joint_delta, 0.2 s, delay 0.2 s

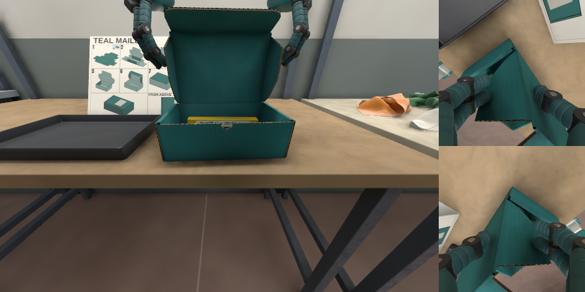R joints 109 50 -61 71 -79 99 8, 585 -119 989, -7 19 -98, -77 -63 -7, 51, tips 0 -34 146, 12 33 147, -12 34 147. L joints 123 57 -87 80 -64 81 15, 569 104 985, -3 -22 -98, 83 -55 10, 53, tips 0 36 146, 12 -34 147, -12 -35 147. Torso joints 408. Base. Head 0 28. Camera 190 0 964, 88 0 -47, 0 -100 0

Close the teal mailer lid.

R432604532741450372609500t500500500i500500500m500499500 L515590472712404350624499t500500500i500500500m500502500 T499 B500500500
